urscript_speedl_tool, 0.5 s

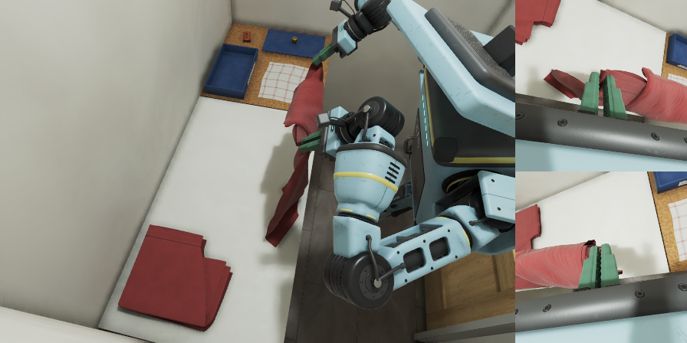R 184 645 797, -65 76 -1, 19 18 97, 3. L 123 645 476, -60 76 25, 20 -17 97, 8. Base. Camera 1059, 0 85 52, 100 0 0

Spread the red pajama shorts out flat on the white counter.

speedl(in_tool([-0.089, 0.009, -0.006, 0.00, -0.18, 0.00]), a=5) # right
rq_move(252) # right
speedl(in_tool([-0.089, -0.010, -0.005, 0.00, -0.16, 0.00]), a=5) # left
rq_move(241) # left
set_base([0.000, 0.000, 0.000])
